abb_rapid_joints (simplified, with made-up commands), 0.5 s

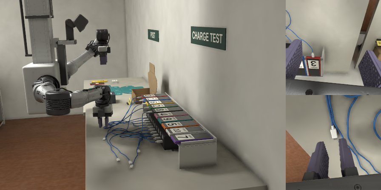R joints 98 73 -102 138 89 -86 163, 344 -300 82, 0 0 -100, 99 -13 0, 21. L joints 122 51 -79 124 128 -106 81, 330 207 347, 0 0 -100, 0 100 0, 94. Torso joints 258. Base. Camera 473 -1931 613, 5 97 -23, 100 -6 -3
T_ROB_R: MoveAbsJ [98.3,72.6,-101.8,138.3,88.6,-85.6,163.1], v10, fine, tool0;
T_ROB_R: g_MoveTo 20.7;
T_ROB_L: MoveAbsJ [122.4,50.9,-79.3,123.9,128.3,-106.3,80.7], v10, fine, tool0;
T_ROB_L: g_MoveTo 94.0;
Set_torso [258.4];
Set_base [0.0,0.0,0.0];

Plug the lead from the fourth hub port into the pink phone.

T_ROB_R: MoveAbsJ [94.3,71.5,-107.0,137.3,81.2,-80.4,163.8], v100, fine, tool0;
T_ROB_L: MoveAbsJ [122.3,51.0,-79.3,124.0,128.3,-106.2,80.7], v10, fine, tool0;
Set_base [0.1,0.0,0.0];
